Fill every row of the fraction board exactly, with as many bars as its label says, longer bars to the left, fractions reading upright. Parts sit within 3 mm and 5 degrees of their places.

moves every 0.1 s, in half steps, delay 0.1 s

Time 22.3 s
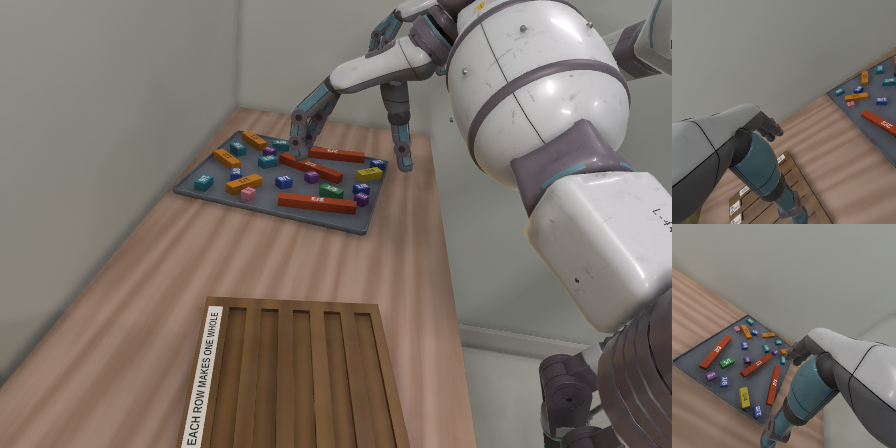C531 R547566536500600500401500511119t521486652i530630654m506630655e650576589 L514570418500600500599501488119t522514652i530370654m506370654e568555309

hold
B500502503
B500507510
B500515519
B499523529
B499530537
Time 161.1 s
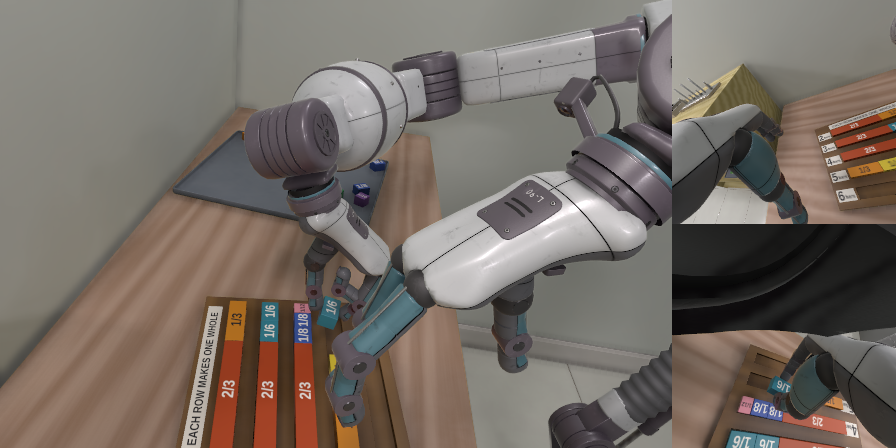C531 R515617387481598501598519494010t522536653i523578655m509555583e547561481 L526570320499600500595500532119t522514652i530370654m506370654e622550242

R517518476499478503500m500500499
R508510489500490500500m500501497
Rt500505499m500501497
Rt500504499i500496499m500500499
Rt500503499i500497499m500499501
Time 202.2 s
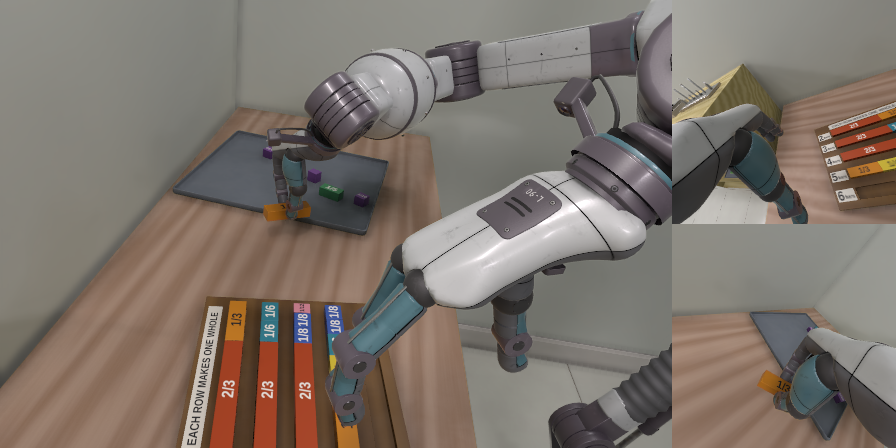C531 R494615449498600503454497589009t522538653i524578654m509555581e569564520 L526570320499600500595500532119t522514652i530370654m506370654e622550242

R539500392501464502500t501509498i501491498e480510465
R542502393501462502500e479512464
R542500393501462502500e477512460
R542500393503462501500t501507499i501492498e475510455
R542500393504462503500t501506499i501494498m500501499e473508451
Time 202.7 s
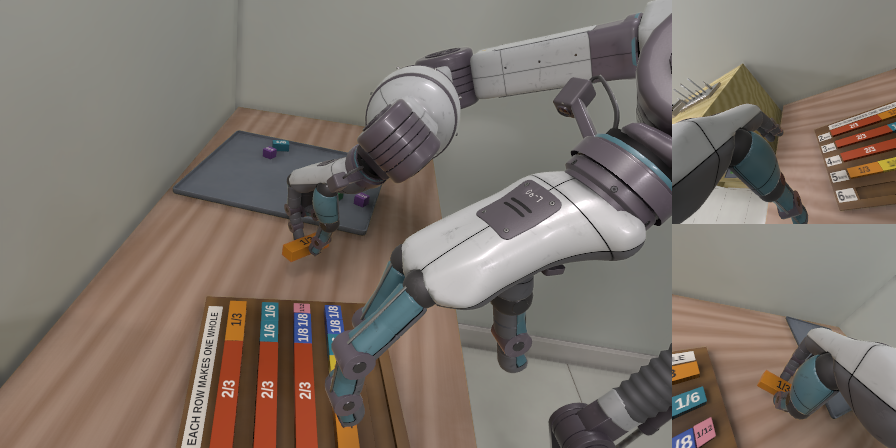C531 R504615423496600504428494570009t522537653i523578655m509555579e563566510 L526570320499600500595500532119t522514652i530370654m506370654e622550242

R541500391502464504500t501504499i501496499e474508448
R542500393502464504500t500503499i500497499m500500501e475510447
R542500393502462504500i500497499m500499503e476508445
R542502393502462504500m500499504e475508443
R542500393501462506500t501506499i501495499e476506440
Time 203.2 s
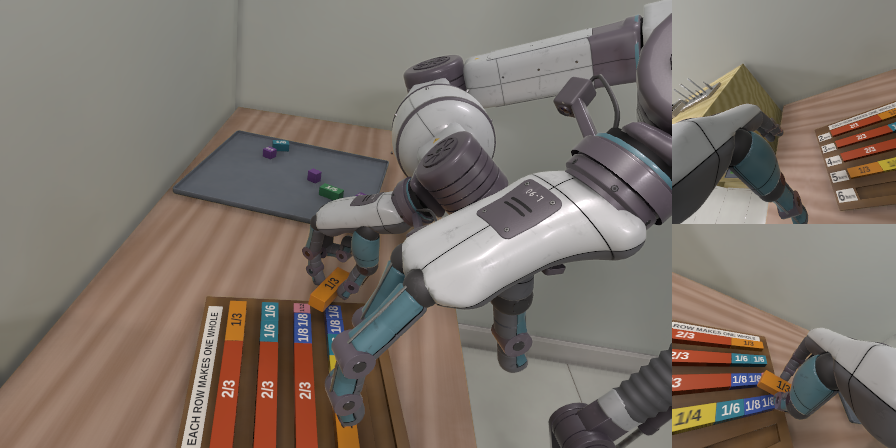C531 R515615396491599505410489543010t521537653i523578654m509555581e556568496 L526570320499600500595500532119t522514652i530370654m506370654e622550242

R542500393501464506500t501508498i501492498m500501500e476504440
R542500393501462506500t501509498m500500498e478502439
R542500393501462506500t501508498m500500497e480502438
R541500396499464507500t501507498m500500498e483502439
R539510404498466505500i501493498e488504446
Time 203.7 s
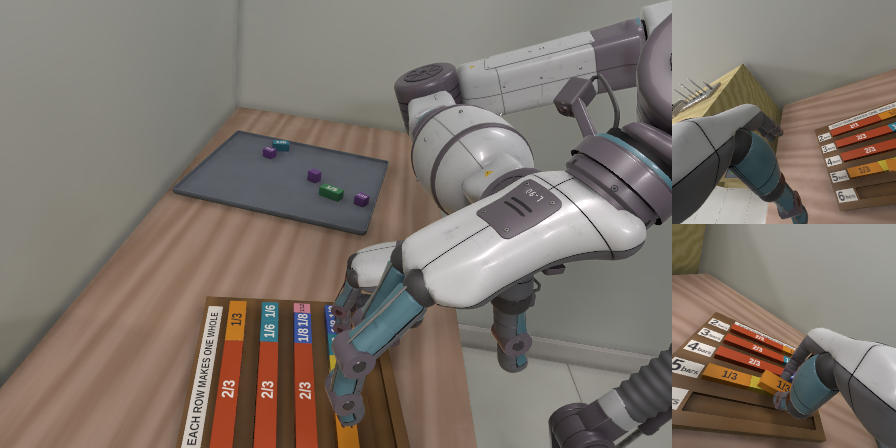C531 R525615369483599502402483512009t522538653i523578654m509555580e551569480 L526570320499600500595500532119t522514652i530370654m506370654e622550242

R533520416498470505500t501506499e492508453
R525526435498476505500m500500499e498510465
R519524454497484504500t501508498i501492498e499510476
R509514478498492501500
R504508491t501508498i501493498
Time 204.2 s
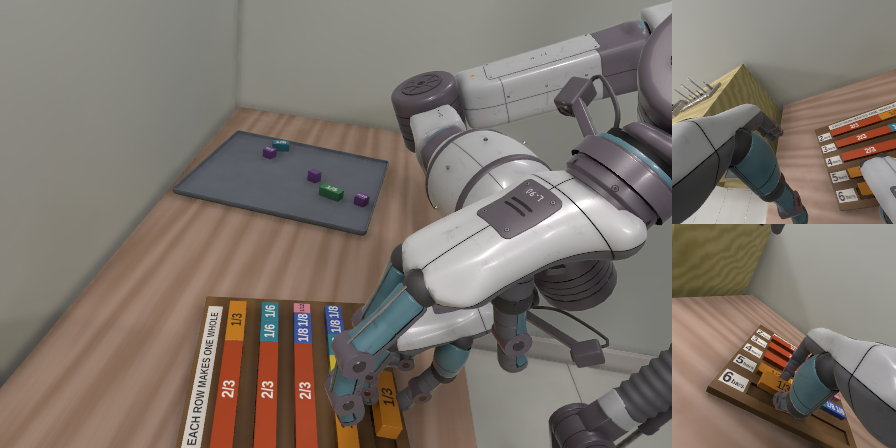C531 R531620354480598499402480494009t522537653i523578654m509556579e550571471 L526570320500600500595500532119t522514652i530370654m506370654e622550242

hold
Rt501507499
hold
R501504502499498503500
R503510501500498504500
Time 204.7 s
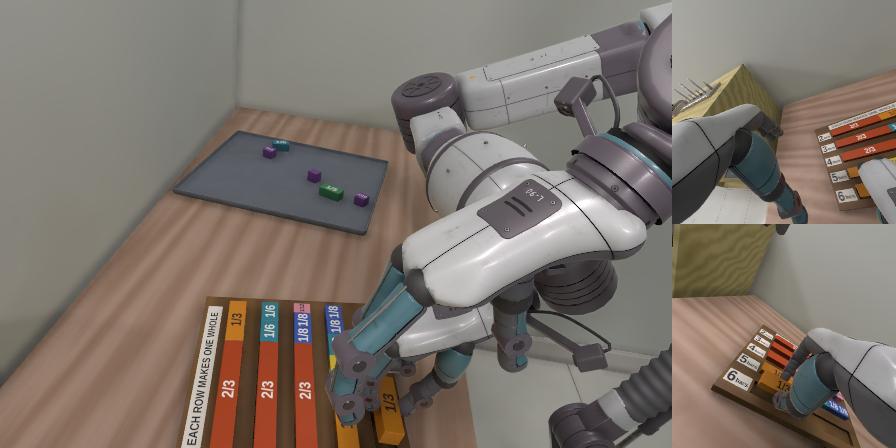C531 R531620354480598498402480494009t522537653i523578654m509556579e550571471 L526570320499600500595500532119t522514652i530370654m506370654e622550242

R503518501503500505500t501506498i501494499
R502520499502500504500t501505498i501495499
R502518499t500504499i500496499m500500501
R500514500m500500502
R502510499t501506499i501493499
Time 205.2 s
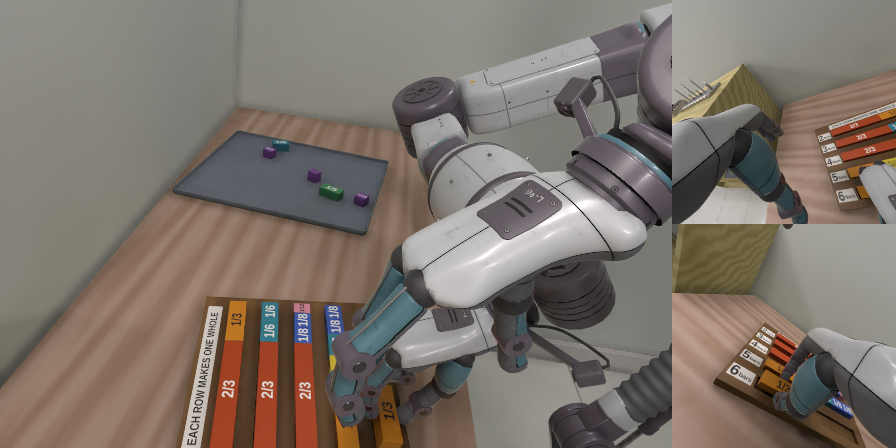C531 R532624354477597499403477493010t521537653i523578654m509555579e551573471 L526570320499600500595500532119t522514652i530370654m506370654e622550242

R503506496t501507498m500501500
Rm500500499
R502502499501500497500t501505499i501495498
R500502500501500493500t500503500i500496499m500499501
R496504500501500484500t500502500i500497499m500499503
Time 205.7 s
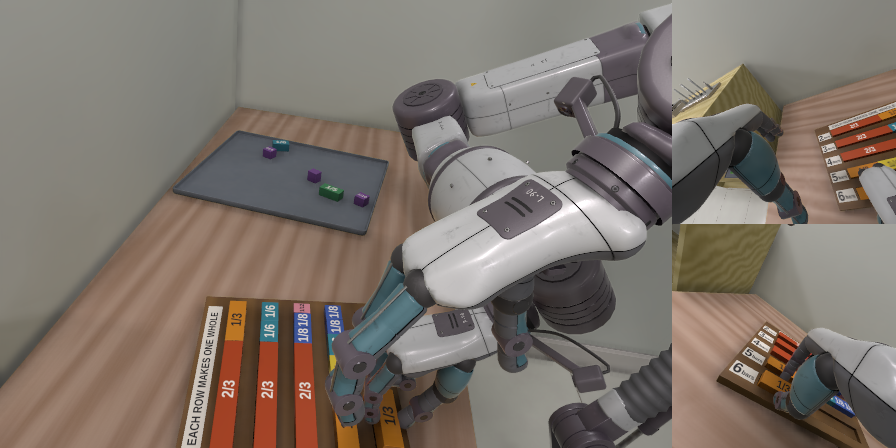C531 R532625353479598499402479493009t522537653i523579655m509555579e551574470 L526570320499600500595500532119t522514652i530370654m506370654e622550242

R493506499503500479500t500501500i500498500m500500502e496492502
R490506498502500477500t501500500i500499500m500501499
R492506497502500481500t500499500i500499500
R496504500i500500499
Rt500498500
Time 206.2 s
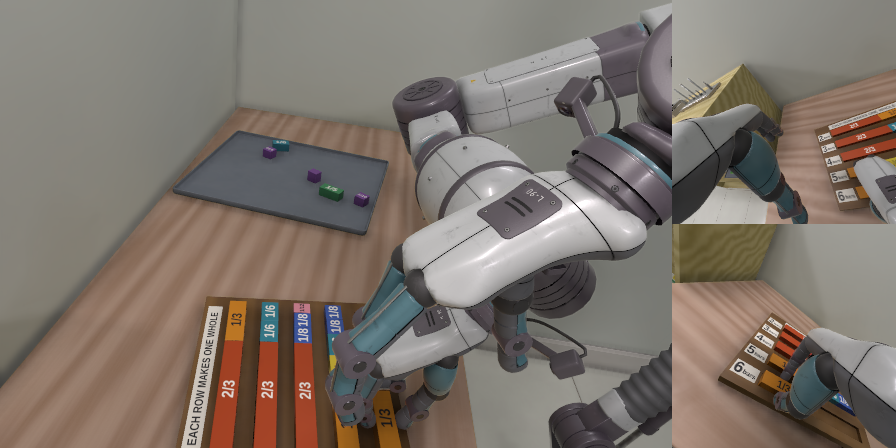C531 R531626353495600501400495493011t521537653i523580655m509556580e551573470 L526570320499600500595500532119t522514652i530370654m506370654e622550242

Ri500501500
Rt500496500i500502500
Rt501496500i500503500
Rt501495500i500501500
R500500500
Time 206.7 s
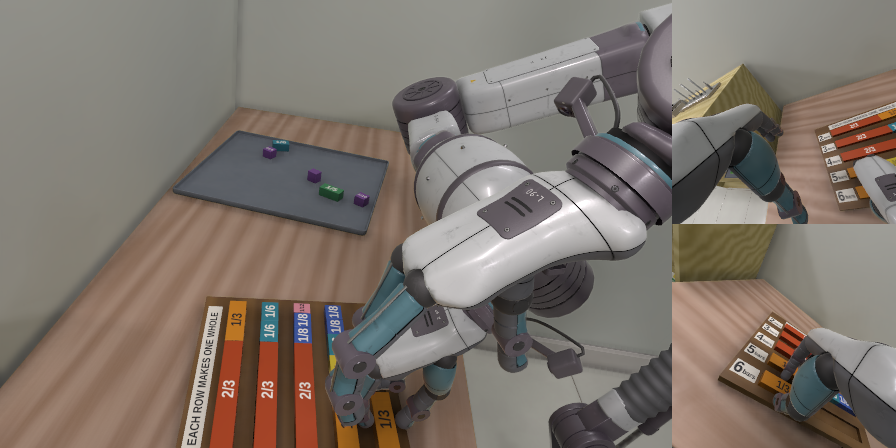C531 R531626353495600501400495493014t522534652i523583655m509556580e551573471 L526570320499600500595500532119t522514652i530370654m506370654e622550242

R500488500t500496500
R498474501t500498500
R496456513500498500500t500501501i500501500m500499506e489474514
R492448529500494500500t500500501i500503500m500500507e490466534
R487454554500490500500t499499501i499504500m500500507e498462566
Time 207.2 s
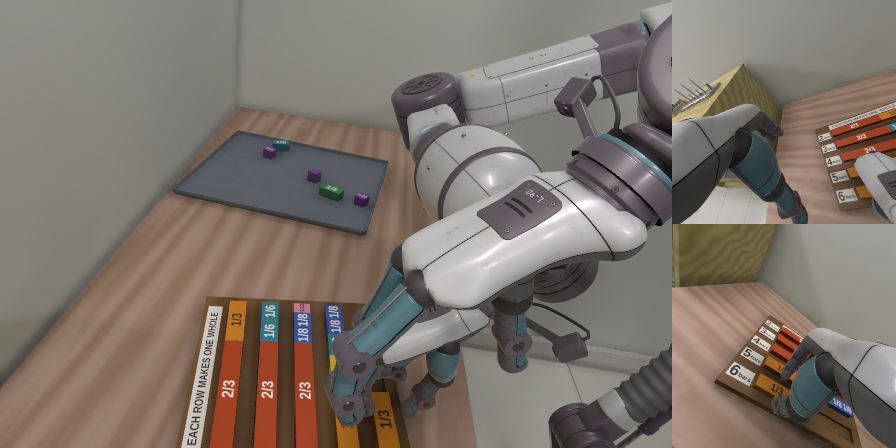C531 R530619356494600501401494492017t522532653i523583655m509555584e549569474 L526570320499600500595500532119t522514652i530370654m506370654e622550242

R484470573500486500500m500500503e509466592
R477486595500482500500m500500503e522466617
R476496607499480498500m500500503e533464631
R475500614499478498500e545462636
R478500615499478498500m499500503e553458635
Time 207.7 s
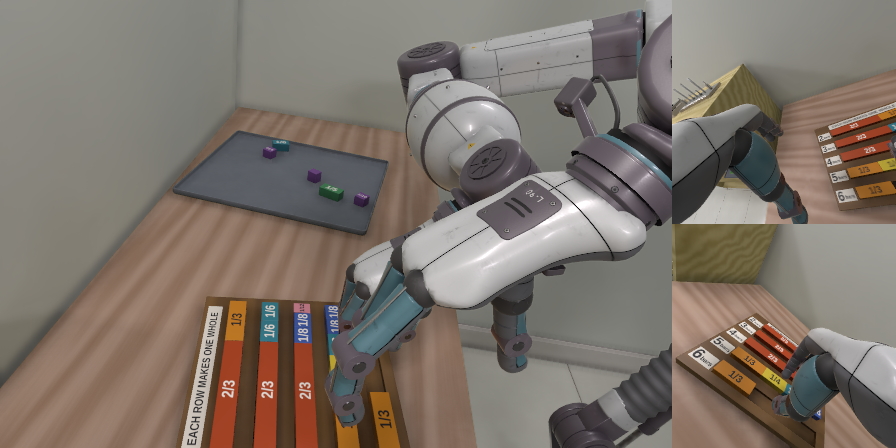C531 R525615378494600500403494476020t521530654i522586655m509555590e555560502 L526570320499600501595500532119t522514652i530370654m506370654e622550242

R479500614499478498500e561456628
R479498614500478500500m500500502e567454623
R479500614500478500500e573452616
R479502614501478497500e575450608
R482500615501478497500e580450599
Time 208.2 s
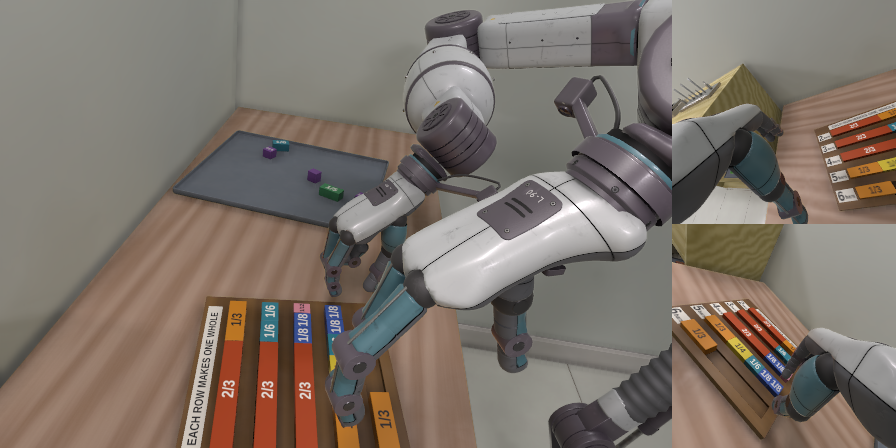C531 R520615407495600499409495458020t521530654i522587655m509555592e571548532 L526570320499600501595500532119t522514652i530370654m506370654e622550242

R484500614499478498500e582450591
R486500613499478498500m500499501e583450583
R486498613499480498500e582450573
R487498615501480497500e579452563
R488500616501478497500e578456557
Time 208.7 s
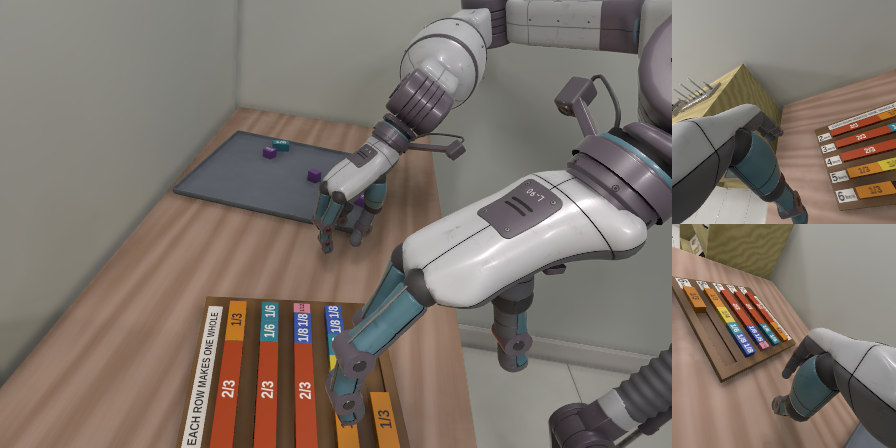C531 R516615435496600499419496442020t521530654i522587655m509554593e592536551 L526570320499600500595501532119t522514652i530370654m506370654e622550242

R489502615501478497500e571460547
R489500615499478498500
R491500615501478497500
R491500615501478497500
R495502613501478497500
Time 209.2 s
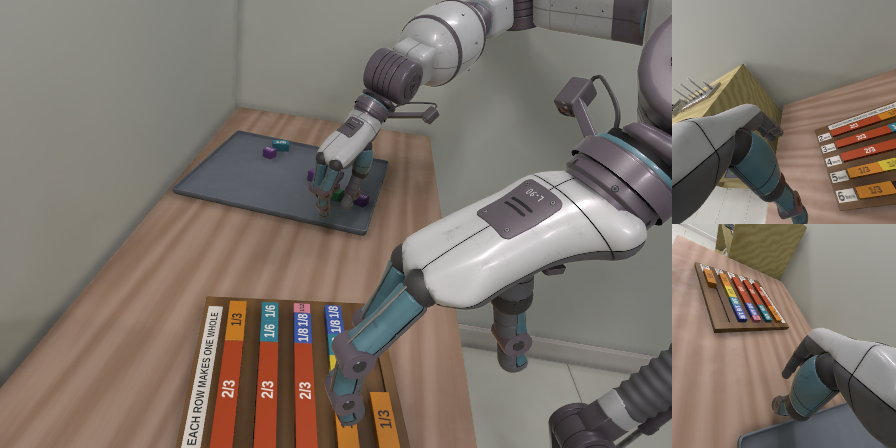C531 R514615464498600498431497428020t521530654i522587655m509554593e609528561 L526570320499600500595501532119t522514652i530370654m506370654e622550242

R496502615501478497500
R498508615503478496500
R497516614503478496500
R499524604501478497500
R498528593502482499500
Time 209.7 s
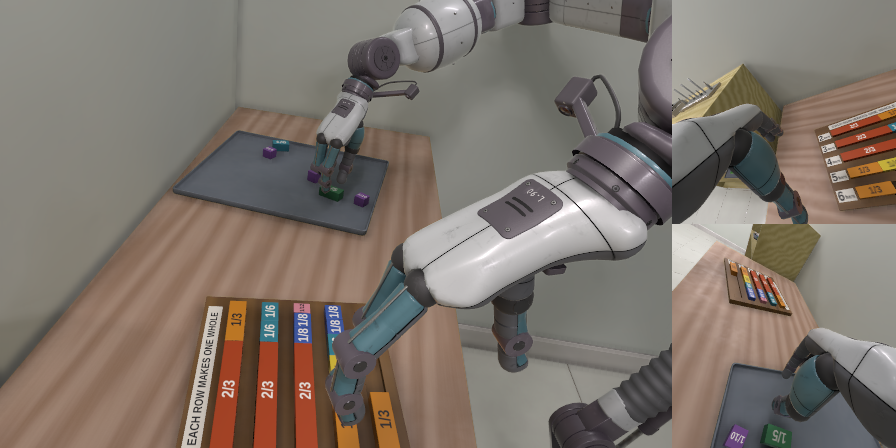C531 R513618492500600499445499416020t521530654i522587655m509554593e618525565 L526570320499600500595500532119t522514652i530370654m506370654e622550242

R499528572502486499500
R501524551502490499500
R499514525502494499500
R500506509
hold
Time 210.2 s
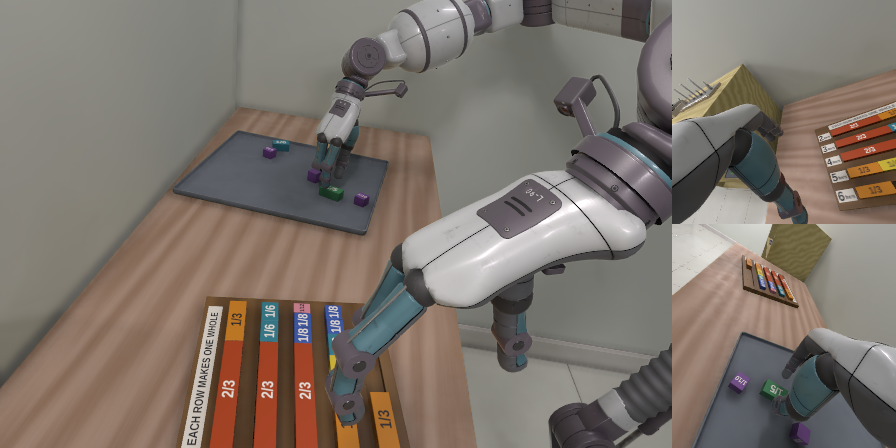C531 R513622503500600500452500412020t521530654i522587655m509554593e619526566 L526570320499600500595500532119t522514652i530370654m506370654e622550242

hold
R500500500
R500504500
R500514500
R502524499500502500500
R502526499
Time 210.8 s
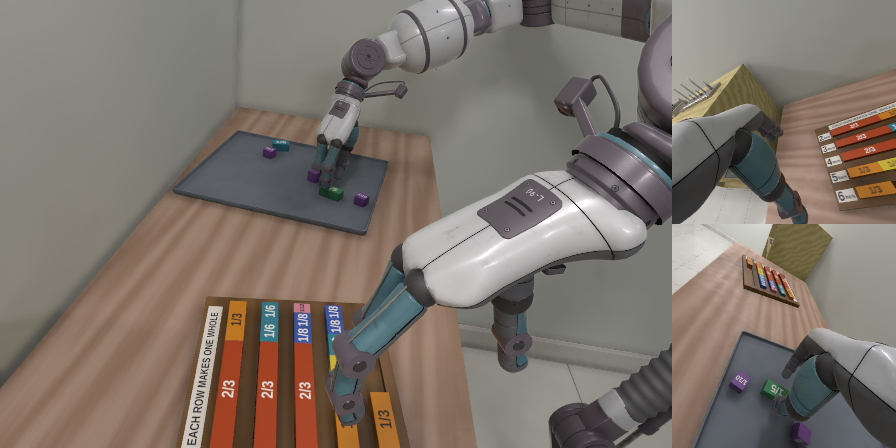C531 R513624503500600500452500412020t521530654i522587655m509554593e619526565 L526570320499600500595500532119t522514652i530370654m506370654e622550242

R500522500t500505500i500496500
R501516502t501507500i501494500
R501510502t500506500i501494500
R500506500t500503499m500500499
Rt500509498i501491498m500500497
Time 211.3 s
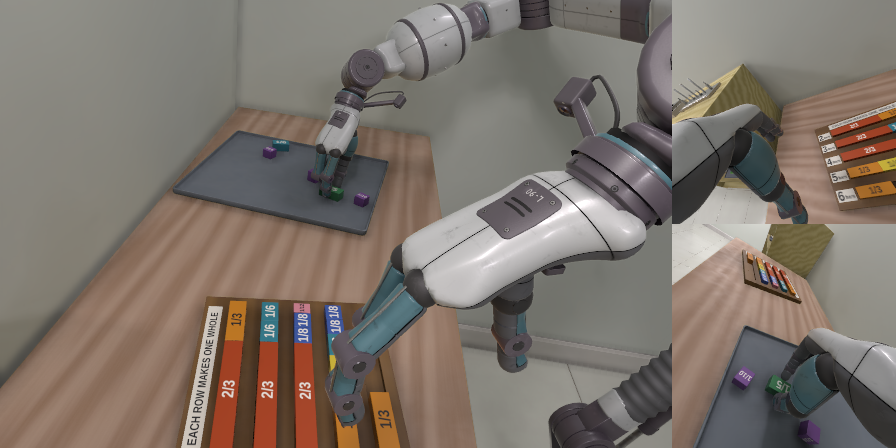C531 R513628503500600500451500413011t521536654i523581655m509554593e618527565 L526570320499600500595500532119t522514652i530370654m506370654e622550242

Rt500501500i500498500m500501500
Rm500500501
hold
hold
R500486500
R498472501t500501499
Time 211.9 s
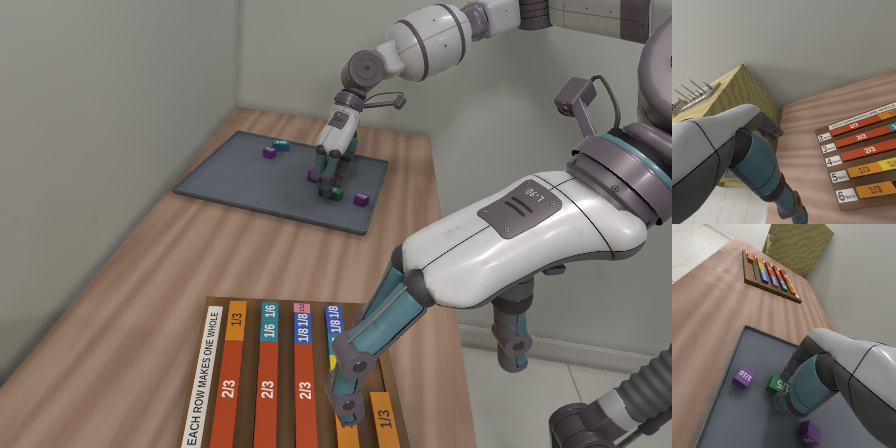C531 R513628503500600500451500413010t521537654i523580655m509554593e618527565 L526570320499600500595500532119t522514652i530370654m506370654e622550242

R485454497500494500500i500498499e493486499
R468450494500490500500
R441462485500482500500
R422488484499476498500
R403512478499470498500t500503500i500498500
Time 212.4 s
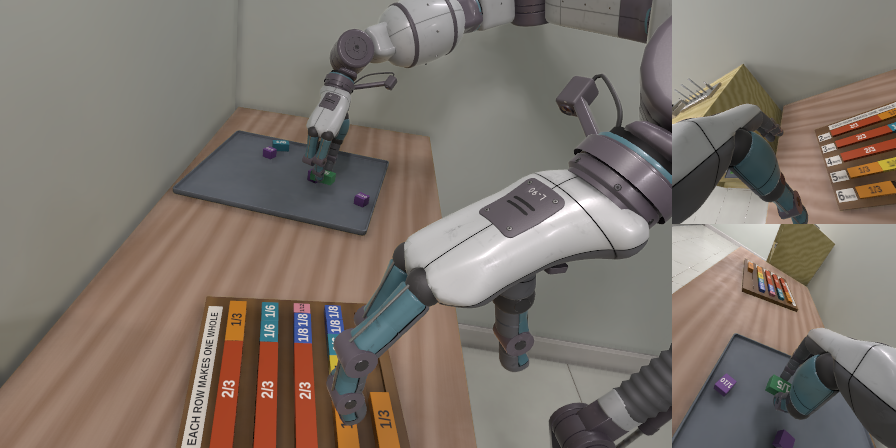C531 R504619501500600500461500408010t521536653i523579655m509554593e609528562 L527570320499600500595501532119t522514652i530370654m506370654e622550242

R392522477500468500500t501506499i501494499m500500497
R398528476500468500500t501510498i501490498m500499496
R410528478500472500500t501508498i501492498m500499496e396534428
R431526484501478502500t501506499i501494499m500500496
R452522489501484502500t501505499i501496499m500500496
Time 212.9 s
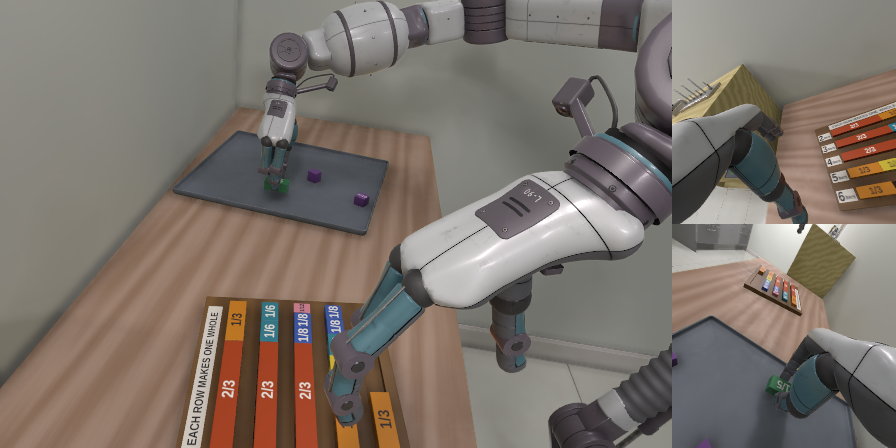C531 R480625496501600498486499401008t521537653i523578655m509553588e583537545 L526570320499600500595500532119t522514652i530370654m506370654e622550242

R478518496t500503499i500497499m500500496
R493514499t500502499i500498499m500500498
R498508501t500501500i500499500m500500501
R500504500t500501500i500500501m500500502
Rt500499500i500501500m500500502
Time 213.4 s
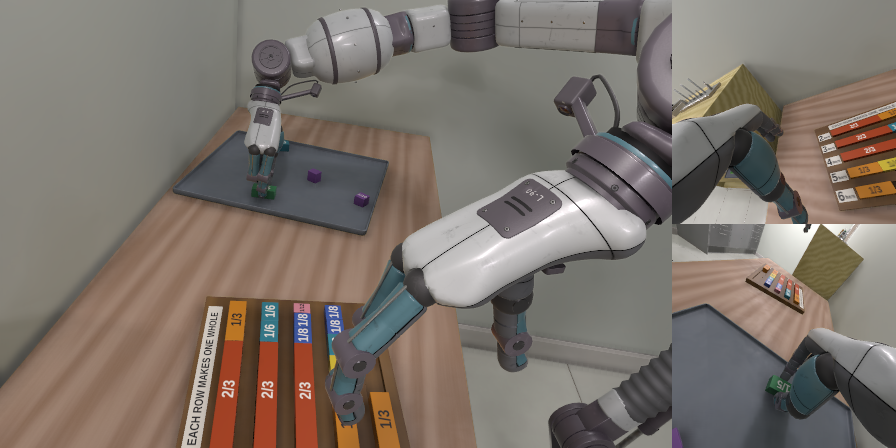C531 R477628495500600499489499401010t521536653i523579655m509553586e579540541 L527570320499600500595501532119t522514652i530370654m506370654e622550242

hold
Rt500499500i500501499
Rt500497500i499503500
R500500500t500494500i499506500m500500502
Rt500495500m500500503
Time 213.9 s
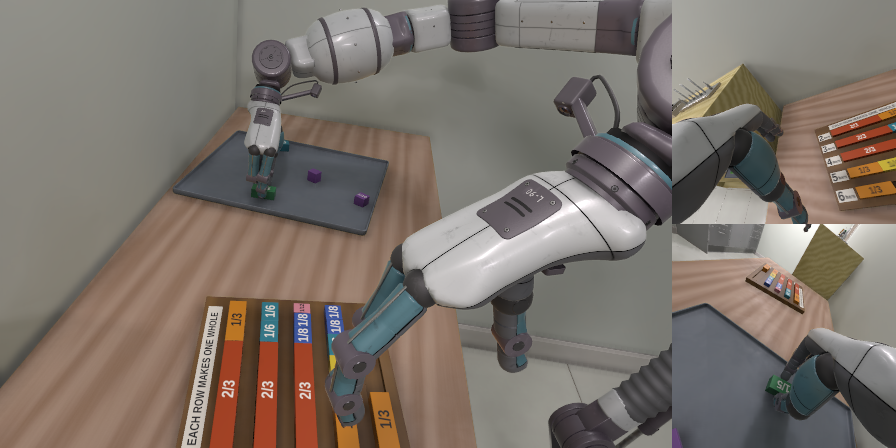C531 R477628495500600499489499401015t521533653i523583655m509554587e579540541 L526570320499600500595500532119t522514652i530370654m506370654e622550242

hold
Rm500500503
R500494500
R500480500m499501502
R500462500500504500500m499501502
R500448500500514500500
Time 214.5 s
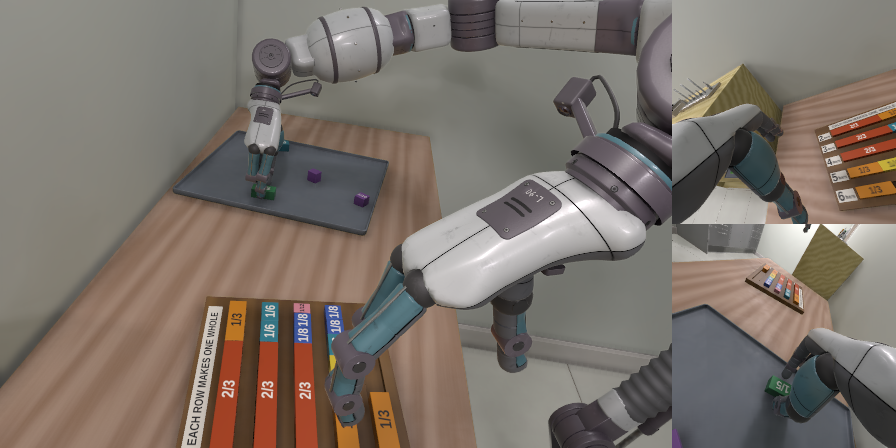C531 R477626495500600499489499401020t521530653i522586655m509554592e580538542 L526570320499600500595500532119t522514652i530370654m506370654e622550242

R500446500500526500500m500500501
R501454502500540500500e538466535
R503468501500552500500e544466538
R502484499500560500500e548470536
R502496499498564501500
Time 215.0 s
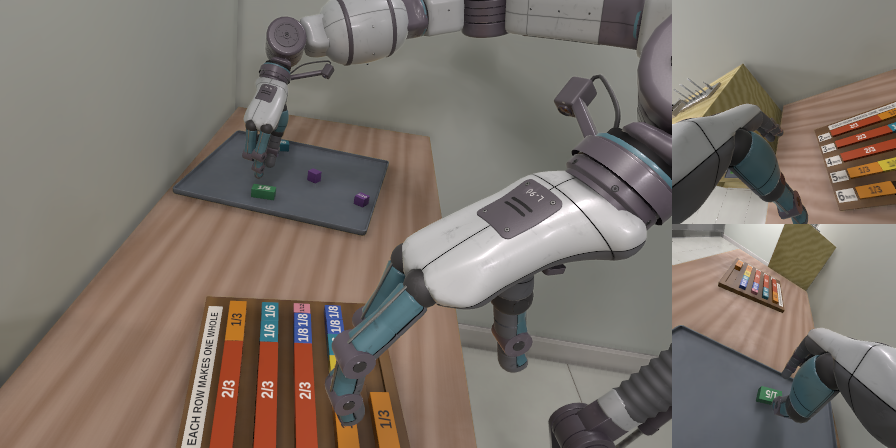C531 R477615495501600500459500409020t521530653i522586655m508554593e589531550 L526570320499600500595500532119t522514652i530370654m506370654e622550242

R500500500499566503500
R500502500501564502500
R500500500501560502500
R500500500500558500500
R502500499500556500500
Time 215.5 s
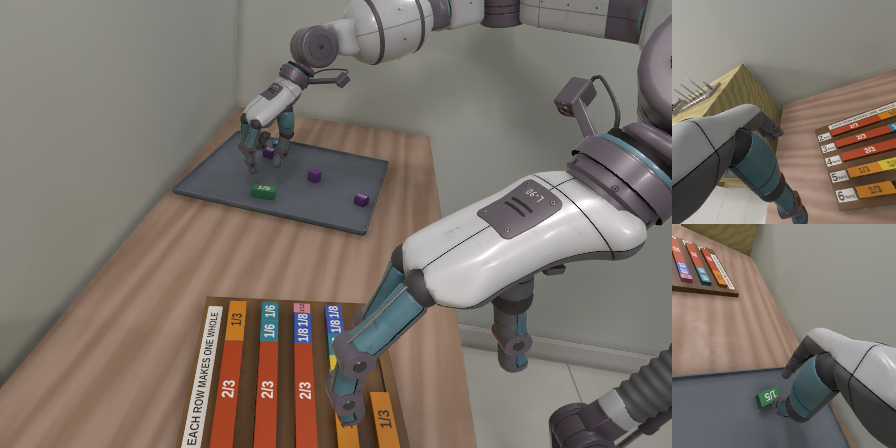C531 R477615495500600500418500443020t521530653i522586655m508554593e597527556 L526570320499600500595500532119t522514652i530370654m506370654e622550242

R502502499501554502500
R500500500501556502500
R499500498501560502500
R499500498500564500500
R499500498500568500500
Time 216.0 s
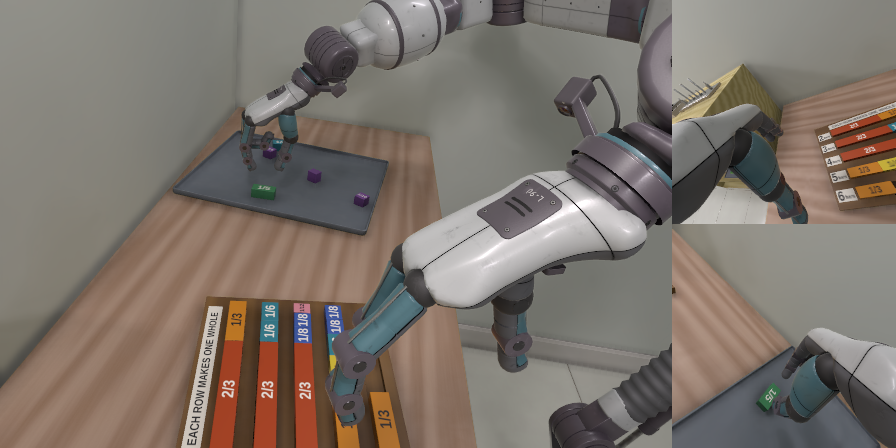C531 R477615495500600499401500489020t521530653i522586655m508554593e597527556 L526570320499600500595500532119t522514652i530370654m506370654e622550242

R500500500502570499500
R499502498503570501500e464508478
R499502498502568499500
R499502498502568499500
R500500500502570499500
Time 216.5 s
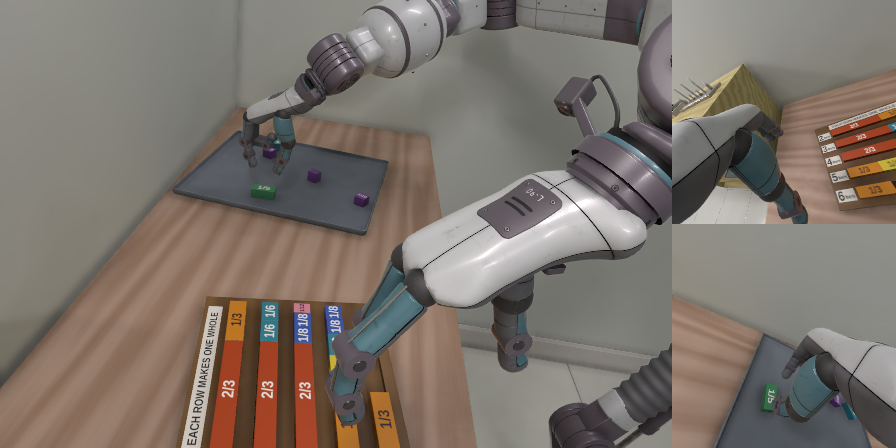C531 R477615495499600499411500546020t521530653i522586655m508554593e590530551 L526570320499600500595500532119t522514652i530370654m506370654e622550242

R502502499501570497500e446512460
R504504498501568497500
R501502497503568496500
R502506499503570496500e443516450
R501510497501570497500
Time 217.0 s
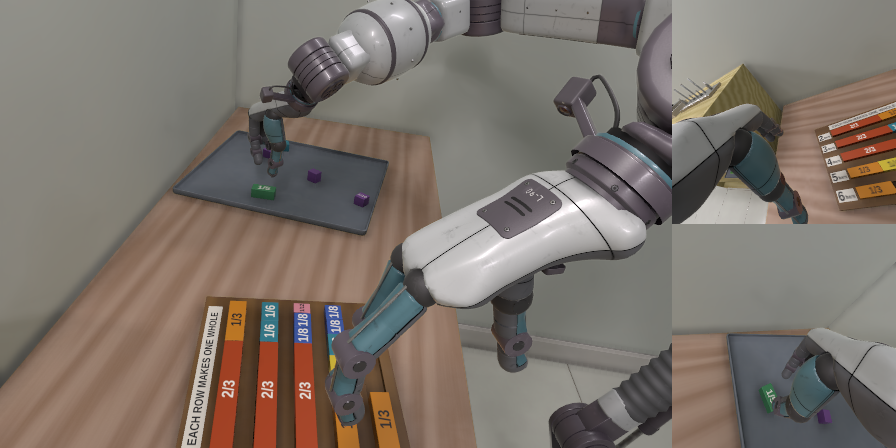C531 R477615495499600499452500587020t521530653i522586655m508554593e577533541 L526570320499600500595500532119t522514652i530370654m506370654e622550242

R502518499501566497500
R504528498500560496500
R502530499500552496500e462522456
R501530497501538497500e470516464
R499520498501526497500
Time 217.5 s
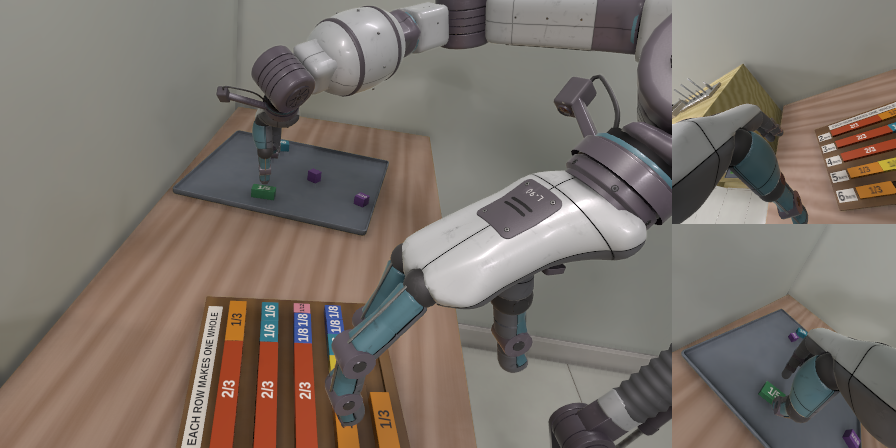C531 R477620495499600499501501600020t521530653i522586655m508554593e568538531 L526570320499600500595500532119t522514652i530370654m506370654e622550242

hold
hold
hold
hold
R501512502501496502500
R501524502501494502500
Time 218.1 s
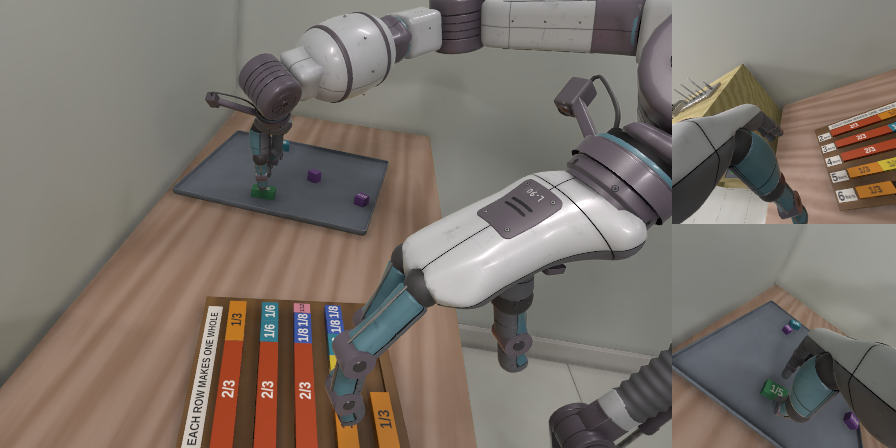C531 R477622495500600500509500600020t521530653i522586655m508554593e567540529 L526570320499600500595500532119t522514652i530370654m506370654e622550242

R501530502
R498524501500498500500t500502500i500498500
R498516501t501505500i501494500
R500510500
R500506500t500504500i500495500
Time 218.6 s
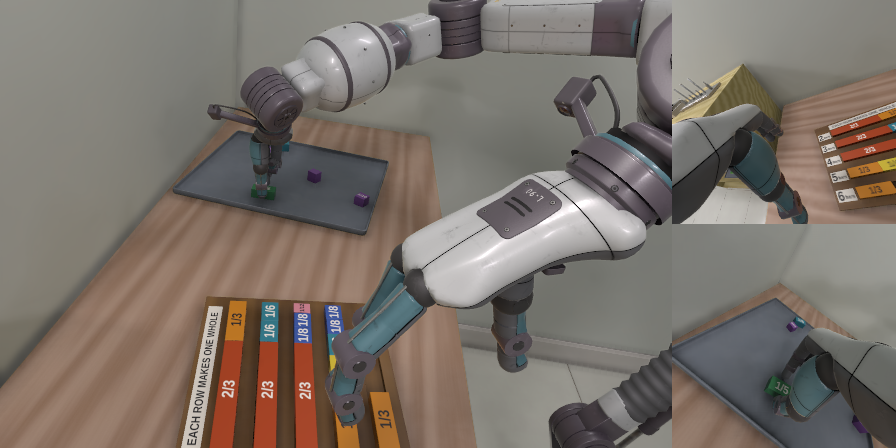C531 R477628495500600500506500600015t521533653i523583655m508554593e567542529 L526570320499600500595500532119t522514652i530370654m506370654e622550242

R502504499t500501500
Rt500509498i501490497m500500497
R499502498t500502500i500499500m500501500
Rt500503499i500497499
Rt501507498i501492498m500500497
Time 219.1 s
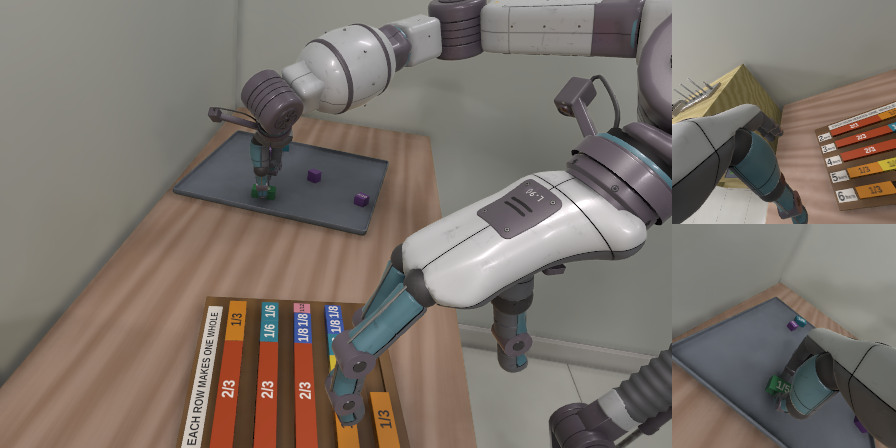C531 R477629495499600500506500600010t521536653i523579655m508555592e567542529 L526570320499600500595500532119t522514652i530370654m506370654e622550242

Rt501510497i502489497
R500492500t501509498i501491498m500500496
R500480500m500500496
R504462491500496500500m500500496
R511450478500492500500t501507499i501492498m500500496e501472511
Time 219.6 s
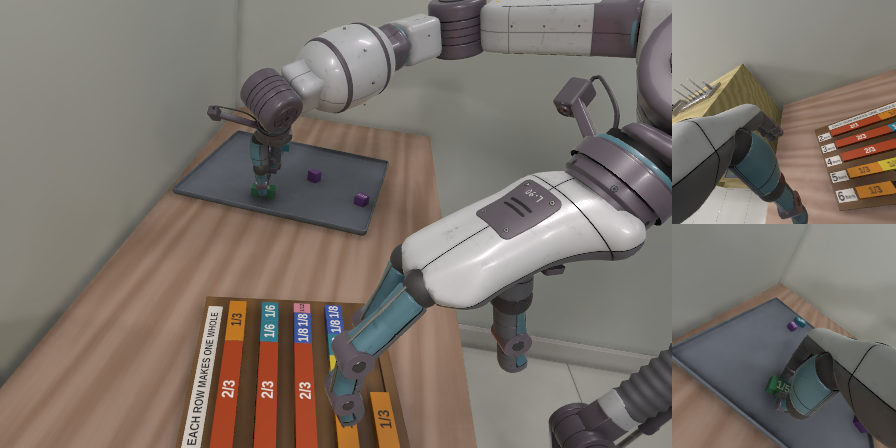C531 R477626495499600500506500600009t521537653i523577655m509555587e567541529 L526570320499600500595500532119t522514652i530370654m506370654e622550242

R518446457500484500500t501506499i501494498m500500496e501472511
R526452437500476500500t501505499i501495499m500500496
R535468415502466499500t501503499i501497499m500500496
R541484400502460499500i500497499m500500499
R545496390502458499500t501502499i500497499m500500501e489498488
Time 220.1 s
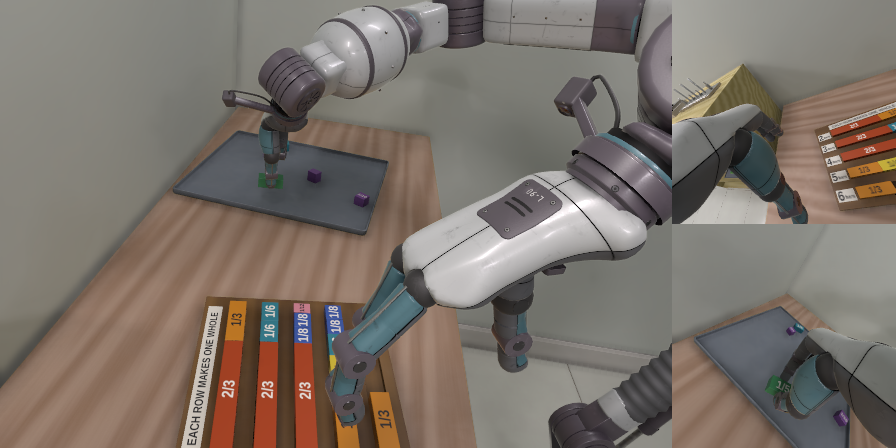C531 R484615480499600501486499599010t522536653i524578655m509555580e568537531 L526570320499600500595500532119t522514652i530370654m506370654e622550242

R546500387502458499500t500504499i500496499m500500503e484498481
R546500387502458499500t501508498i501493498m500500501e480496479
R548502388502456499500t501510498i502490498m500501499
R546500389503456501500t501510498m500501497
R546500389501458502500t501510498i501490497e476506467
